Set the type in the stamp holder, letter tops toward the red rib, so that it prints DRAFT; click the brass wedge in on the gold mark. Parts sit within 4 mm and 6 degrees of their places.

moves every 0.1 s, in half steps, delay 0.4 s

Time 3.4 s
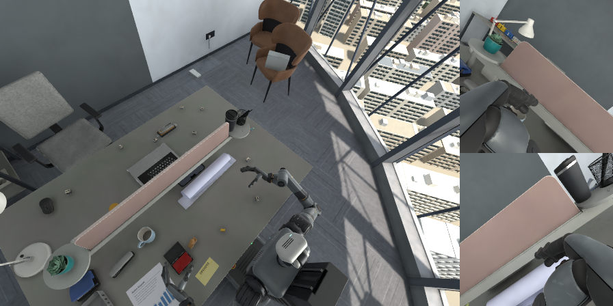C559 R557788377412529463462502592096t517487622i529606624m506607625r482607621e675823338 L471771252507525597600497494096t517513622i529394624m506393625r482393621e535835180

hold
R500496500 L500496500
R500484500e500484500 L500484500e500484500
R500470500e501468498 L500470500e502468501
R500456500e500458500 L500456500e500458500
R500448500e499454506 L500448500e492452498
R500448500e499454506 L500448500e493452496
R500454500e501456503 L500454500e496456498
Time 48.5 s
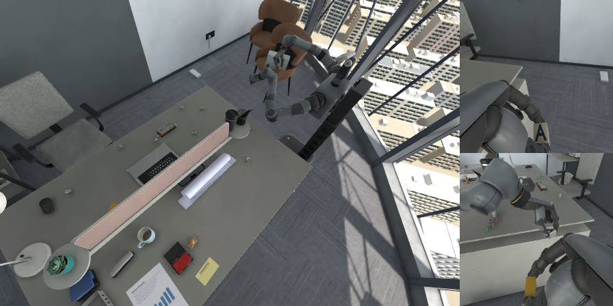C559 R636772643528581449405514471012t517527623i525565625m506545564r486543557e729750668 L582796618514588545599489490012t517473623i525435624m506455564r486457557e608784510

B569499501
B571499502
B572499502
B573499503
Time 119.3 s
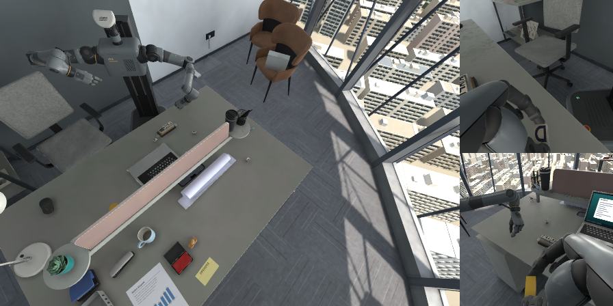C559 R301744519513579560591515461011t517527623i525565625m506545564r486543557e203735545 L424823549483590540581490557011t516473623i525435625m506456565r487459558e436776628

L490486467500462500500
L492486468500460500500
L491488470500460500500
L489488469498462499500
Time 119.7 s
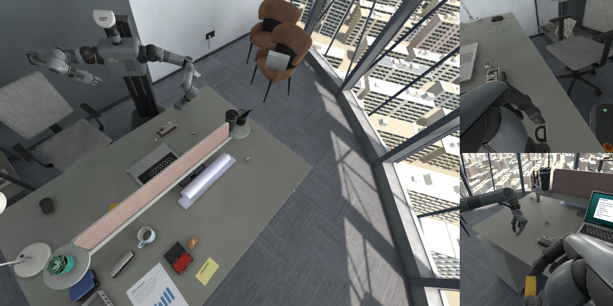C559 R301744519513579560591515461011t517527623i525565625m506545564r486543557e203735545 L422820542471590534561490578011t516473623i525435625m506455564r486458557e435776630

L490488467498460499500e498494512
L490490467500460500500e500492513
L489490469500462500500
L489492469498462499500t505484496i499516495
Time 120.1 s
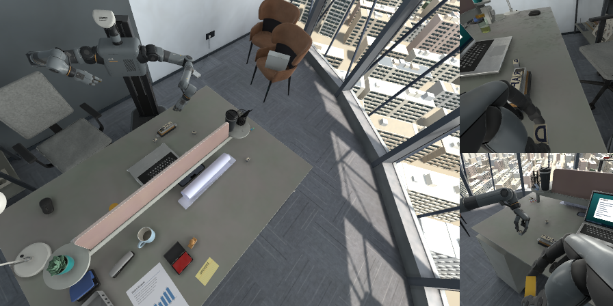C559 R301744519513579560591515461011t517527623i525565625m506545564r486543557e203735545 L419817535463590524536490593011t516473623i525435625m506455564r486458556e434777633

L488492468498460499500
L488492468500460500500
L489494466500460500500
L489494466500460500500
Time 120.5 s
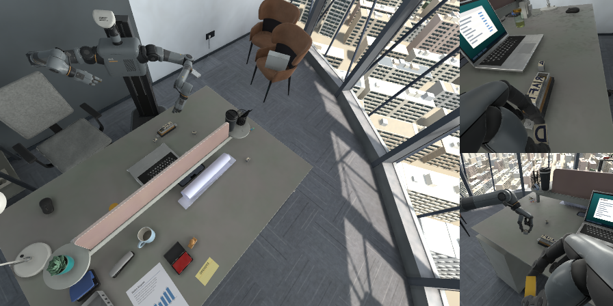C559 R301744519513579560591515461011t517527623i525565625m506545564r486543557e203735545 L417815528458590512508490599011t516473623i525435625m506455564r486458556e434775635

L488496468500460500500
L488496468498460499500
L487496466498460499500
L487498466499460502500
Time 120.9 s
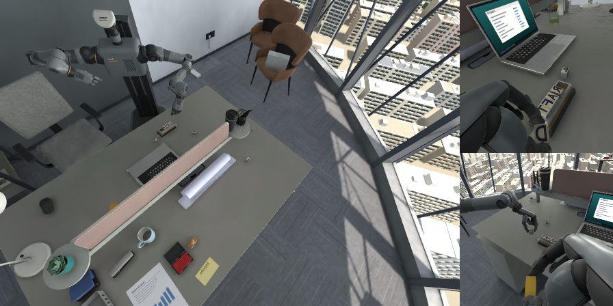C559 R301744519513579560591515461011t517527623i525565625m506545564r486543557e203735545 L414813520456590500479490597012t517473624i525435625m506455564r486458556e435775635

L486500467500460500500
L486500467498460499500
L486500467498460499500
L486500467500460500500
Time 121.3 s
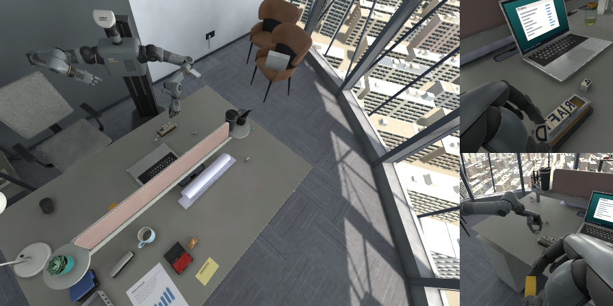C559 R301744519513579560591515461011t517527623i525565625m506545564r486543557e203735545 L412812512458590487451490587012t517473624i525435625m506455564r486458556e435777631

L486502467500460500500
L486504467500462500500
L488508473500470500500t502484496
L491512479500476500500
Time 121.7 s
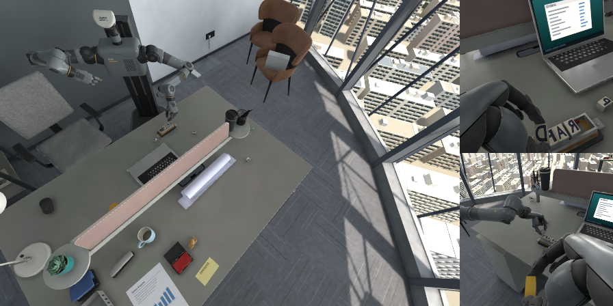C559 R301744519513579560591515461011t517527623i525565625m506545564r486543557e203735545 L409813505464590475428491569012t517473624i525435625m506455564r486458556e434784622

L493514487500486500500
L497512494500494500500
hold
hold
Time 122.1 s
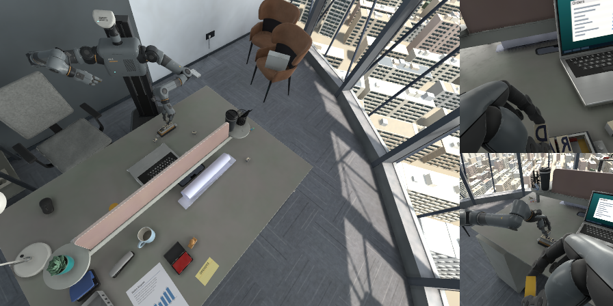C559 R301744519513579560591515461011t517527623i525565625m506545564r486543557e203735545 L406814498471590467413490549011t517473624i525435625m506455564r486458556e431790610

hold
L476510478496500503500
L453518456494498503500
L455518457495498504500
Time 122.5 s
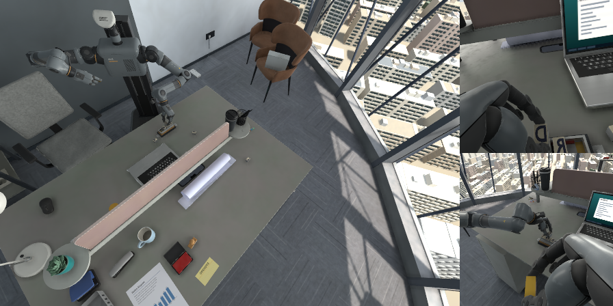C559 R301744519513579560591515461011t517527623i525565625m506545564r486543557e203735545 L406816497473590465411490544011t516473624i525435625m506455564r486458556e429793607

L470514472496500503500
L486518488
L496522498
L501522503
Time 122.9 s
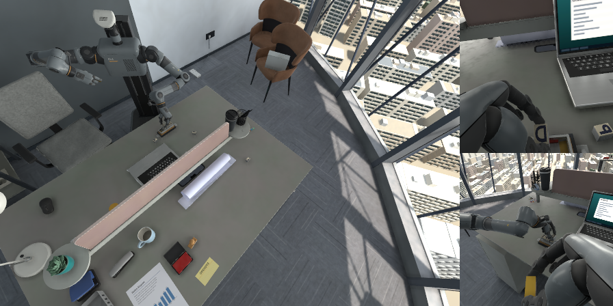C559 R301744519513579560591515461011t517527623i525565625m506545564r486543557e203735545 L401818492472589463411490544011t516473624i525435625m506455564r486458556e427795602

L501514503
L498506504
L497504505
L498504504
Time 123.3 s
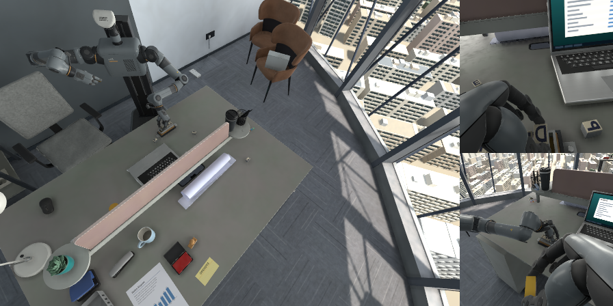C559 R301744519513579560591515461011t517527623i525565625m506545564r486543557e203735545 L397822488471588462411490544011t516473624i525435625m506455564r486458556e424798599

L500506504
L501508503
L504508502
L504506502
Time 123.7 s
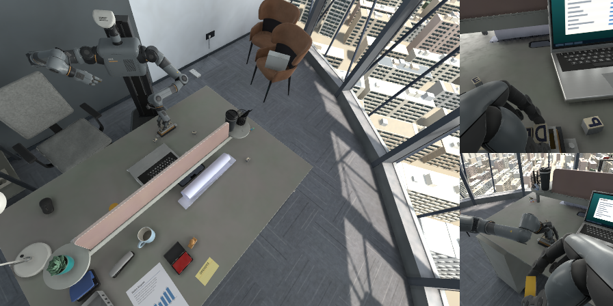C559 R301744519513579560591515461011t517527623i525565625m506545564r486543557e203735545 L397824489471588462411490544011t517473623i525435625m506455564r486458556e424799600

L504502505
L504502505
L504502505
L503504504
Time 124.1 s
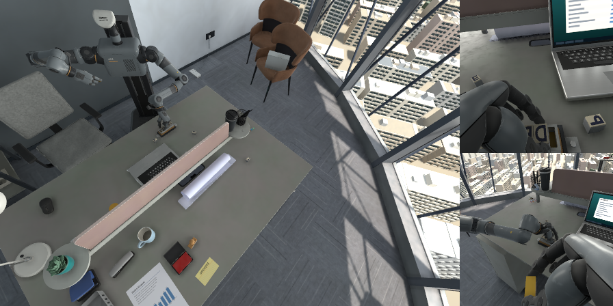C559 R301744519513579560591515461011t517527623i525565625m506545564r486543557e203735545 L397825489471588462411490544011t517473624i525435625m506455564r486458556e424799601

L503506504
hold
hold
hold
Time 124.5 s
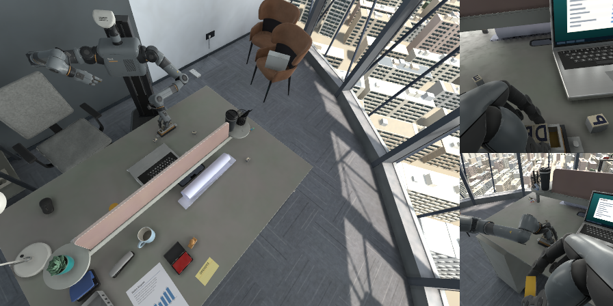C559 R301744519513579560591515461011t517527623i525565625m506545564r486543557e203735545 L398826490471588462411490544011t517473624i525435625m506455564r486458556e424799602

R511500497500502500500 L500502500t501492498i499508498
R523500492500504500500 L500500500t500499500i500500501e505494498
R544506483500506500500 L500498500t500501500i500499500
R562516474498510499500 L500496500t500502500i500499500
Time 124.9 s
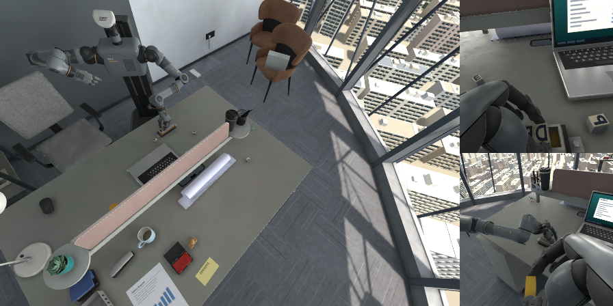C559 R301744519513579560591515461011t517527623i525565625m506545564r486543557e203735545 L398826490471588461411490544011t518473624i525435625m506455564r486458556e424799603

R575530470498514499500 L500492500t500502500i500499499
R583540468498514499500 L500486500t500503500i500498500
R588548468498514499500 L504476502t500508500i501492500m500501504r500501504
R588554468498516499500e550518454 L507466504499500502500t500509500i501491500m500500506r500502506
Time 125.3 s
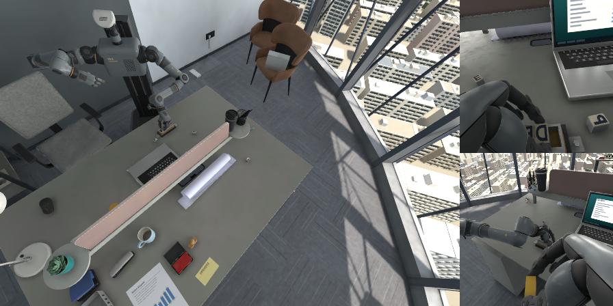C559 R307745517515579560589515458011t517527623i525565625m506545564r486543557e205737541 L398826490471588462411490544014t517474624i525432626m506455564r486458556e425798602

R586558467498518499500e549514461 L520456509m500500506r500502508
R585558469498518499500 L538448518499500502500m500500506
R583560470497516501500 L558448532499500502500m500500505r500500504
R583562468497516501500 L576450541496500503500m500501504
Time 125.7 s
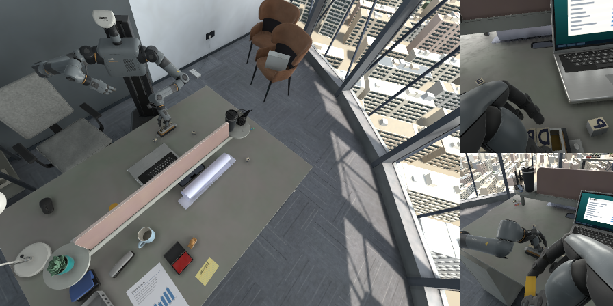C559 R326755509521579558585515449011t517527623i525565625m506545564r486543557e215742530 L398822491471588462411490544021t517479624i526428625m506456566r487458558e425797602

R583564468498516499500 L585456549
R583564470498516499500 L588462552496500503500r500500501e516466575
R581566469498518499500 L588466555m500500501
R578566470498518499500 L588468559498500504500
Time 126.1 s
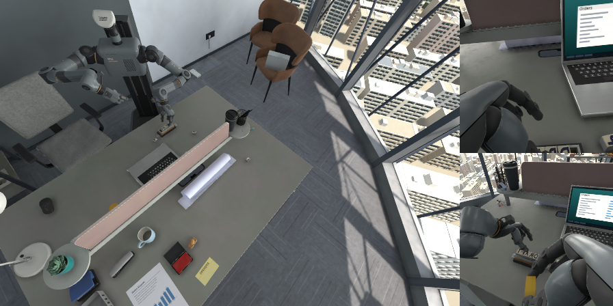C559 R342766503526579555579515441011t517527623i525565625m506545564r486543557e227746521 L406812494470587461411489544029t517484624i526423625m506456572r487460565e429793607

R578568470496516498500 L585472565498500504500
R578570470496516498500 L582474572496500503500
R575572470498518499500e570526493 L577474576
R573572471497518501500 L572474580497500501500
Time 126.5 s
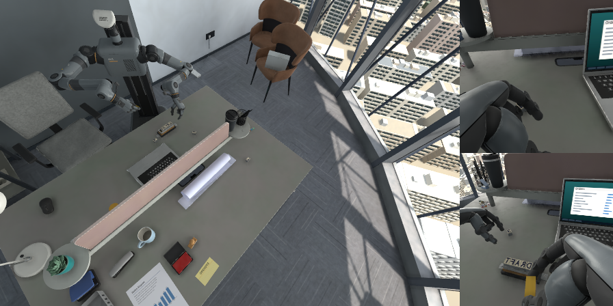C559 R362782495532580551571516431011t517527623i525565625m506545564r486543557e241752515 L427803507468585459411488545029t517485624i526423625m506457575r487460567e432786623

R570576472497516501500 L565476586496500503500
R564578475498516499500 L559480592498498504500
R550572479498514499500 L553482595498498504500
R535562485498510499500 L547484598498500504500e457502554
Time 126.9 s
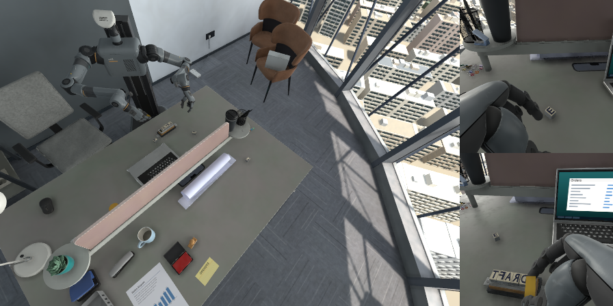C559 R376795490537580547564515424011t517527623i525565625m506545564r486543557e256758513 L442798520466584457412487545029t517485624i526423625m506456575r487460567e428785638

R519546490498508499500 L540488602e455500553
R507528495 L536490601497500501500e454504548
R501514498500502500500 L532496604496500503500
L529502605498500504500
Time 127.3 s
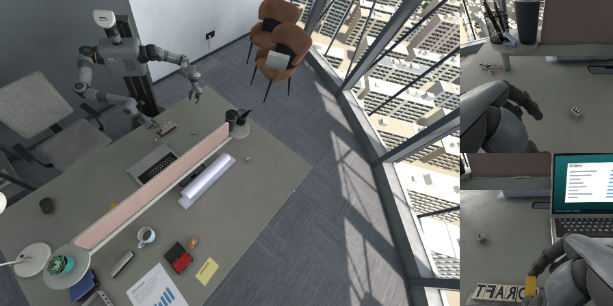C559 R391813484541581542555515418011t517527623i525565625m506545564r486543557e270765514 L457793542464581454412486545029t517485624i526423625m506456575r487460567e420787651

L524508593498500504500
L519512579
L512514554499502502500
L507512533
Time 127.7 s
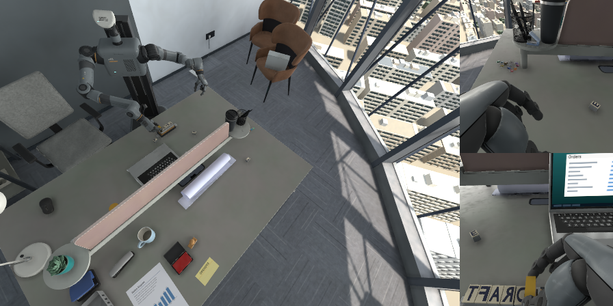C559 R393818483542581541553514416011t517527623i525565625m506545564r486543557e274768516 L465791564463580453412486545029t517485624i526423625m506456575r487460567e409788661

L503508515
hold
hold
hold
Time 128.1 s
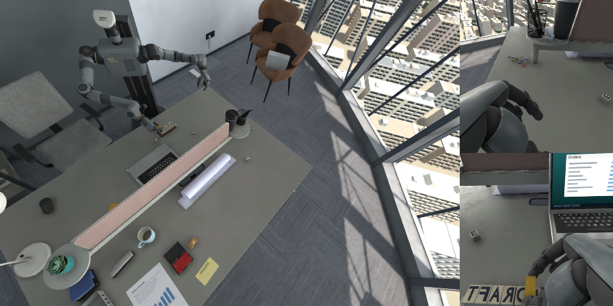C559 R393818483543581541553514416011t517527623i525565625m506545564r486543557e274768516 L468794579462579452412486546029t517485624i526423625m506456575r487460567e401789666

hold
hold
L499498497
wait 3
R501508498499502502500
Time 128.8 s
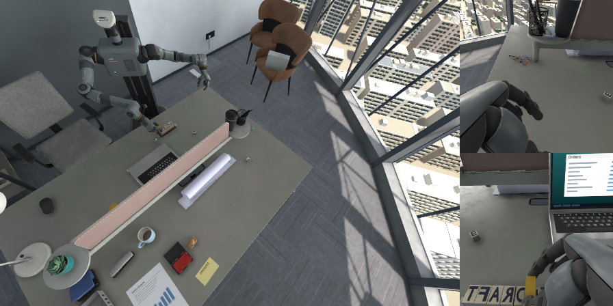C559 R393818483543581541553514416011t517527623i525565625m506545564r486543557e274768516 L469795580462579452412485546029t517485624i526423625m506456575r487460567e400790666

R500518496499504502500
R501524498
R501522498
R500522500
R499520502
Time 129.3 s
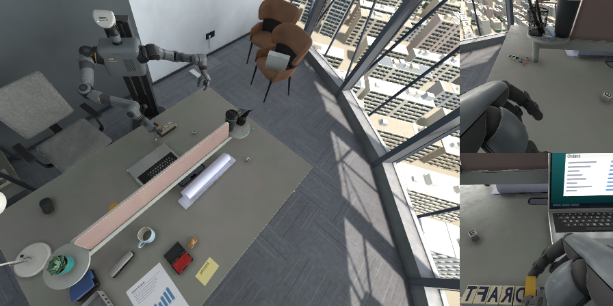C559 R393819483542581540552514416011t517527623i525565625m506545564r486543557e274768516 L469794580462579452412485546029t517485624i526423625m506456575r487460567e401790666

R501516503
R500512500e504502502
R500510500e502498501
R500508500
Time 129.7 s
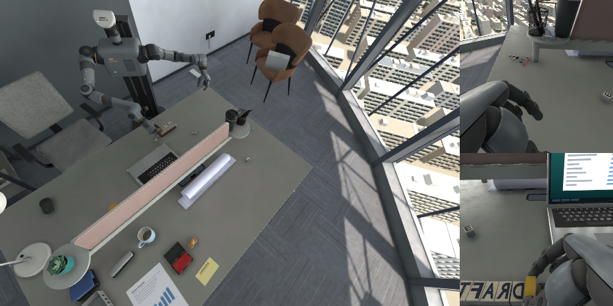C559 R393824483543581540551514415011t517527623i525565625m506545564r486543557e275771517 L469794580462579452412485546029t517485624i526423625m506456575r487460567e401790666

hold
hold
Rt501508498i499492498
R500500500t500500499i500499500
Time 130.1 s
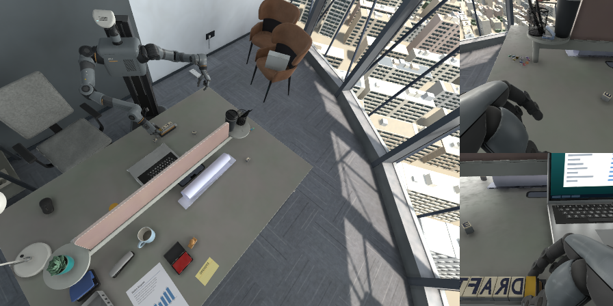C559 R393827483543581539551514415011t517527623i525565625m506545564r486543557e276772517 L469794580462579452412485546029t517485624i526423625m506456575r487460567e400789666

Rt500499500i500501500
R500496500t500499500i500502500
R500488500t500499500i500502500
R500478500t500498500i500503500
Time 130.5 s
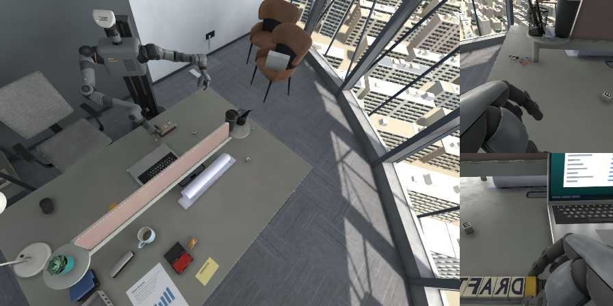C559 R393827483543581539551514415012t517527623i525565625m506545564r486543557e276772517 L469794580462579452412485546029t517485624i526423625m506456575r487460567e400789666

R499474502t501495500i501505500m500499504r500499504
R495476504m500500506r500499505
R488484514m500500506r500499505
R480494521m500500506r500499505
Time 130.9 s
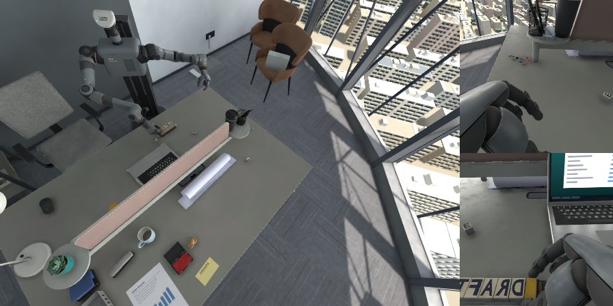C559 R393825483543581539551514415015t516524623i525568625m506545564r486543557e276771517 L469794580462579452412485546029t517485624i526423625m506456575r487460567e400789666

R480504521500500500500m500500505r500499504
R485508515r500499504
R493506508m500500502
R498502504500500500500
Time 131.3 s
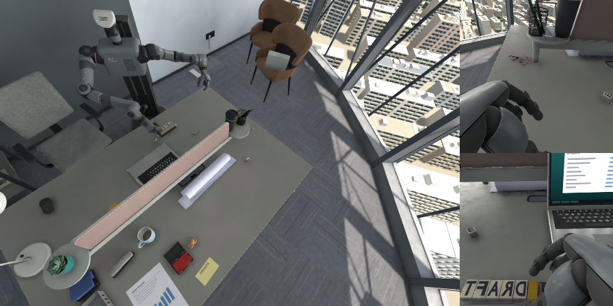C559 R392821484543581539551514415022t517520623i526572625m506544569r487542561e273770516 L469794580462579452412485546029t517485624i526423625m506456575r487460567e400789666

hold
R500500500
R500500500
R497502501
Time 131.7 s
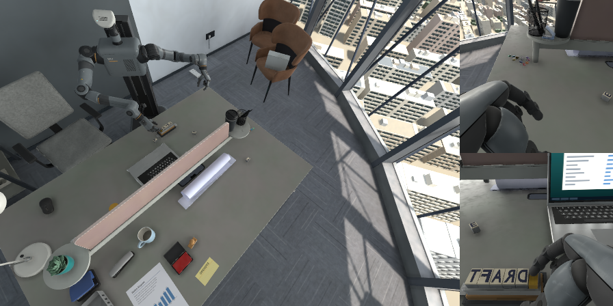C559 R389822487543582539551514415022t517520623i526572625m506544574r487541566e269771516 L469794580462579452412485546029t517485624i526423625m506456575r487460567e400789666

R494506503
R494510503
R499510502
R500514500
R500518500
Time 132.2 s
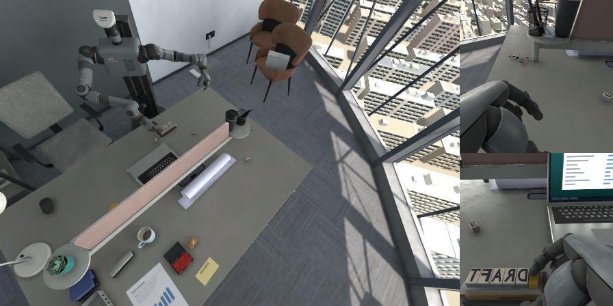C559 R388823488543582539551514415022t517520623i526572625m506544574r487541566e269771516 L469794580462579452412485546029t517485624i526423625m506456575r487460567e400789666

R499522502i500501500
R496526503
R496532503i500503501e504502500
R497536501
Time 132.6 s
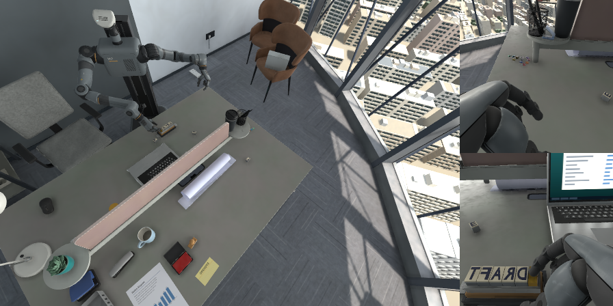C559 R388823488544581538551513415022t517520623i526572625m506544574r487541566e268772516 L469794580462579452412485546029t517485624i526423625m506456575r487460567e400789666

R497540501i500504502
R496544503i501505502
R496548503i501507502
R495552504i501508502
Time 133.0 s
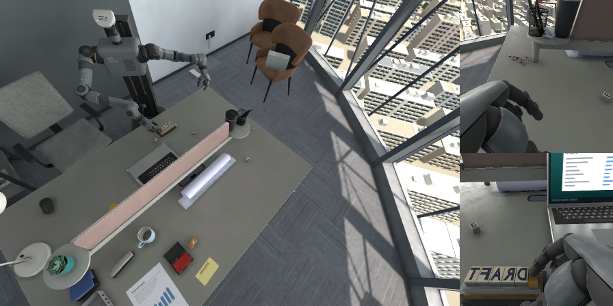C559 R389824488545581538551511415021t517520623i526570624m506544574r487541566e268773517 L468794580462579452412486546029t517485624i526423625m506456575r487460567e400789666

R503504495500500500500
Ri501510502
hold
R501506503i501505501
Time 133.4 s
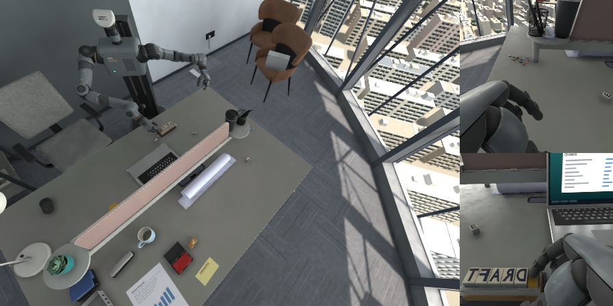C559 R389824487546581537552509415020t517520623i526569624m506544574r487541566e268773517 L468794580462579452412486546029t517485624i526423625m506456575r487460567e400789666

R501506503503500504500
hold
Ri500503500
R502492501
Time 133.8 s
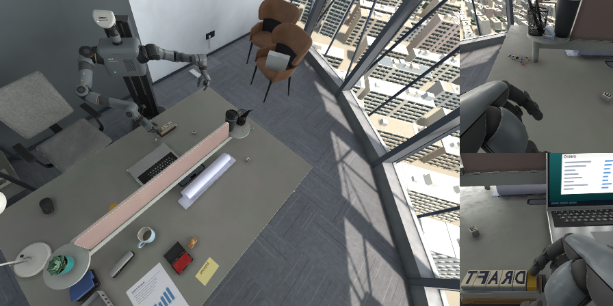C559 R389824486547580536552508415023t517520623i526573625m506544574r487541566e267774517 L469794579462579452412485546029t517485624i526423625m506456575r487460567e401790666

R501472503
R502466501i500499500
Ri500497499
R498496499i500496499
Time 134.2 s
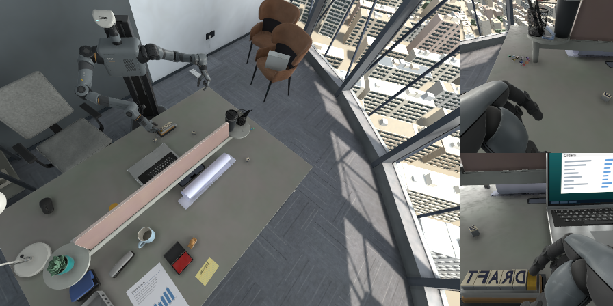C559 R389823486547580537551509415023t517520623i526574625m506544574r487541566e268773517 L469794580462579452412485546029t517485624i526423625m506456575r487460567e401789666

hold
Ri500499500
hold
R500496500t500495500i501505500
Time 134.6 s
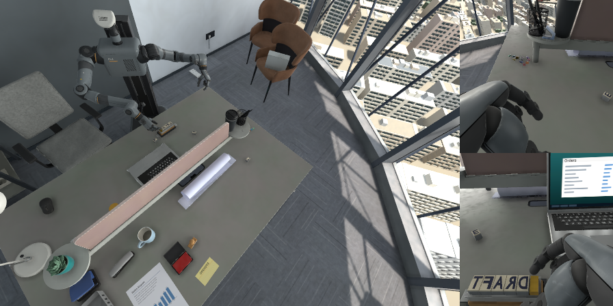C559 R389819487546581537552510415023t517520623i526574625m506544574r487541566e267771516 L469794580462579452412485546029t517485624i526423625m506456575r487460567e400789666

R497486501
R494470503e490480493
R489448508i500501500
R482430513
R473416520
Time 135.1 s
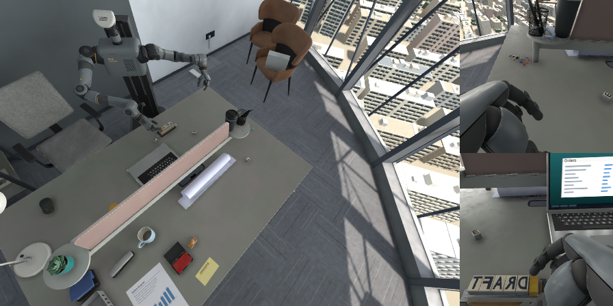C559 R389819487546581537552510415024t517519623i526574625m506544574r487541566e267771516 L469794580462579452412485546029t517485624i526423625m506456575r487460567e400789666

R466420525
R463440526
R468464521e464478499
R478488515
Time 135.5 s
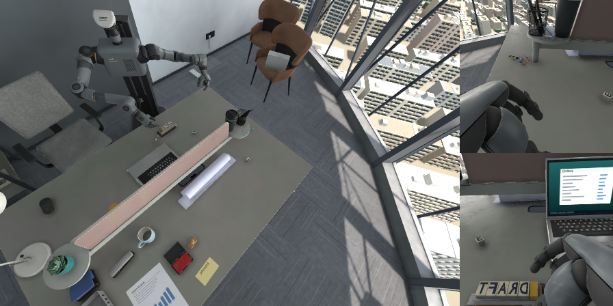C559 R387808488546581537551510415030t517515623i526578625m506544574r487541566e264766514 L469794580462579452412485546029t517485624i526423625m506456575r487460567e401789666

R488500509
hold
hold
R500500500
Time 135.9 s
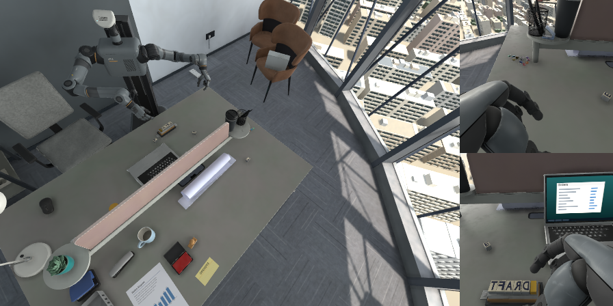C559 R380795493546581537551510415030t517515623i526577625m506544574r487541566e255760513 L469794580462579452412485546029t517485624i526423625m506456575r487460567e401789666

hold
hold
hold
hold
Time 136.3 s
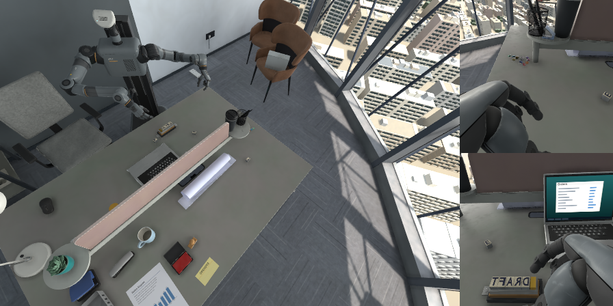C559 R378795494546581537551510415030t517515623i526577625m506544574r487541566e253760514 L469794580462579452412485546029t517485624i526423625m506456575r487460567e400789666

hold
hold
hold
hold
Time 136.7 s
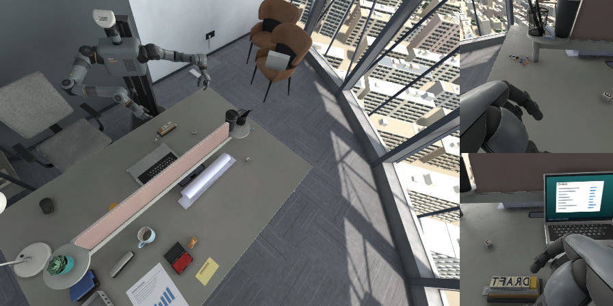C559 R378795494546580537551510415030t517515623i526577625m506544574r487541566e253760514 L469794580462579452412485546029t517485624i526423625m506456575r487460567e400789666

hold
hold
hold
hold
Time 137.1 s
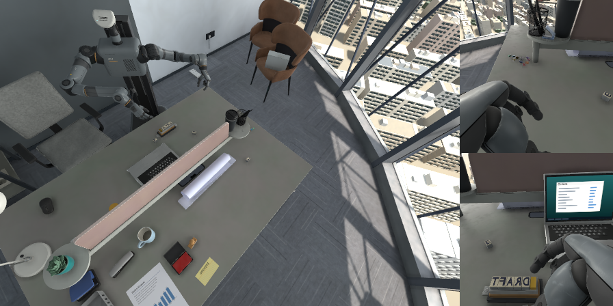C559 R378795494546581537551510415030t517515623i526577625m506544574r487541566e253760514 L469794580462579452412485546029t517485624i526423625m506456575r487460567e400789666

done
